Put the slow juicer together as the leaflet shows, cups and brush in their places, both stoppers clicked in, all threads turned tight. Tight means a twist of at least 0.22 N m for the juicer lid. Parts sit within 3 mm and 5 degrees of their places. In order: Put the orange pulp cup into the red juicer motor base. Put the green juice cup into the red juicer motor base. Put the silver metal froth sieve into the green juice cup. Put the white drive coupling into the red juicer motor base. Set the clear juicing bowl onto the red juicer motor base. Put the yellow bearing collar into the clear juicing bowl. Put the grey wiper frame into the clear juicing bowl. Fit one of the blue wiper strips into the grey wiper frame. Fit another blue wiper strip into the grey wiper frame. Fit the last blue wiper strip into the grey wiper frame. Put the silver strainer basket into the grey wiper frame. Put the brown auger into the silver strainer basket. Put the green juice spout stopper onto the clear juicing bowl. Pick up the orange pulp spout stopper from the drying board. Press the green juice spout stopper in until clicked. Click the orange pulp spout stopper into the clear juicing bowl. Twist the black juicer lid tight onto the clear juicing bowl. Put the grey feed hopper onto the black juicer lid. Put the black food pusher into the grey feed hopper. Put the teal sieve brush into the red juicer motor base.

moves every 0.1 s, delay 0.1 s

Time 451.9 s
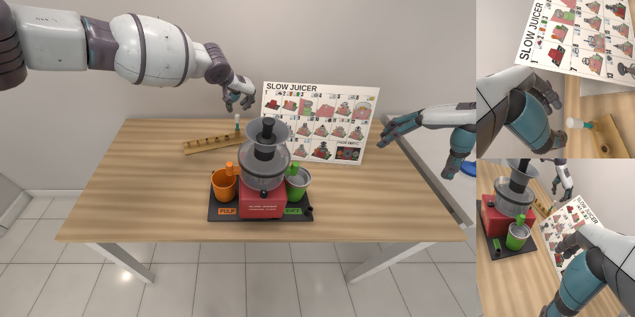C548 R608594336500600499436500577119t522486652i534629653m509630654e672541216 L498618426481593532413500450041t522472653i534412654m509411654e405525328 E500548

L499521500t500495500i499502500m500502500
L499520501t500500501i500501500m500500501e503509502
L500519500t500499500i500501500m500501500
L500516500t500493499i500504499m500504499
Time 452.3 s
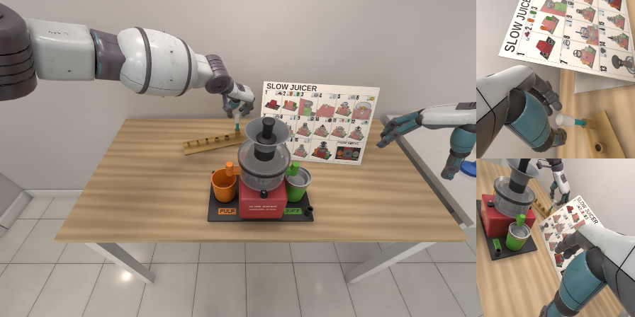C548 R608594336500600499436501577119t522486652i534629653m509630654e672541215 L498627427481593533413500450036t522470653i534414655m509413655e406529329 E500548

L500509500t500499500i500501500m500502500
L500503500t500496500i500502500m500502500
Lt500503501i500499501m500499501
hold
Li500499500
